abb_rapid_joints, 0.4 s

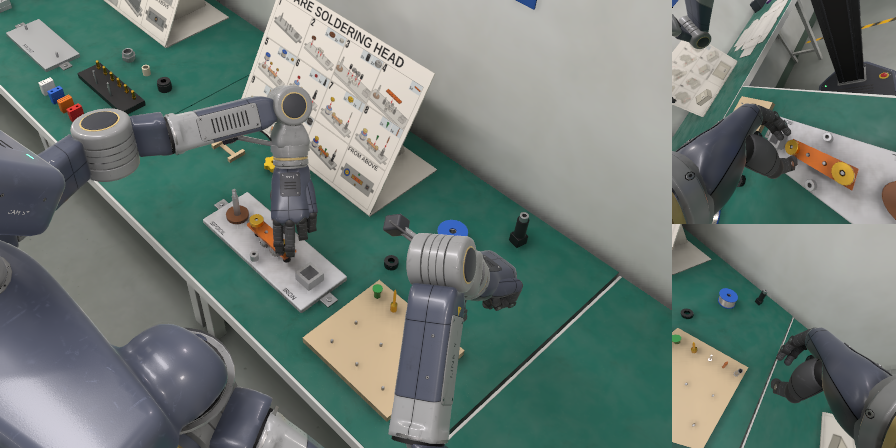R joints 75 76 -60 104 60 -91 31, 478 -396 192, 0 0 -100, 97 -26 0, 30, tips 15 24 124, 24 69 125, 6 69 125, -10 40 66, -22 39 59. L joints -4 83 -82 30 114 -101 -108, 519 -27 70, -1 0 -100, 81 58 0, 34, tips 15 -23 125, 24 -71 126, 7 -71 126, -10 -40 66, -22 -39 60. Torso joints 502. Base. Camera -175 -587 1097, 56 37 -74, 54 -84 0
T_ROB_R: MoveAbsJ [75.3,75.6,-59.5,104.0,60.3,-91.4,30.8], vmax, fine, tool0;
T_ROB_R: g_MoveTo 29.9;
T_ROB_R: Set_thumb [15.1,24.3,124.1];
T_ROB_R: Set_index [24.1,69.2,125.5];
T_ROB_R: Set_middle [5.9,69.2,125.3];
T_ROB_R: Set_ring [-9.8,40.3,65.9];
T_ROB_R: Set_little [-21.7,39.0,59.4];
T_ROB_L: MoveAbsJ [-3.9,83.3,-81.6,29.7,114.5,-101.1,-108.0], vmax, fine, tool0;
T_ROB_L: g_MoveTo 33.5;
T_ROB_L: Set_thumb [14.7,-22.5,124.8];
T_ROB_L: Set_index [24.1,-71.0,125.6];
T_ROB_L: Set_middle [6.7,-71.1,125.7];
T_ROB_L: Set_ring [-9.7,-40.2,66.1];
T_ROB_L: Set_little [-21.6,-39.3,59.6];
Set_torso [501.6];
Set_base [0.0,0.0,0.0];

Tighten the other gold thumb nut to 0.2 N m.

T_ROB_R: MoveAbsJ [75.4,75.4,-59.7,104.0,60.2,-91.3,30.7], vmax, fine, tool0;
T_ROB_R: g_MoveTo 30.3;
T_ROB_R: Set_thumb [14.4,24.3,124.1];
T_ROB_R: Set_index [24.4,69.8,125.4];
T_ROB_R: Set_middle [5.9,69.7,125.2];
T_ROB_R: Set_ring [-9.9,40.4,65.7];
T_ROB_R: Set_little [-21.5,39.0,59.4];
T_ROB_L: MoveAbsJ [7.9,80.8,-81.1,48.2,113.9,-85.3,-82.5], vmax, fine, tool0;
T_ROB_L: g_MoveTo 33.2;
T_ROB_L: Set_thumb [14.6,-22.8,124.8];
T_ROB_L: Set_index [24.1,-70.9,125.6];
T_ROB_L: Set_middle [6.6,-70.8,126.4];
T_ROB_L: Set_ring [-9.7,-40.5,65.6];
T_ROB_L: Set_little [-21.2,-39.5,59.2];
Set_torso [502.6];
Set_base [0.1,0.1,0.0];
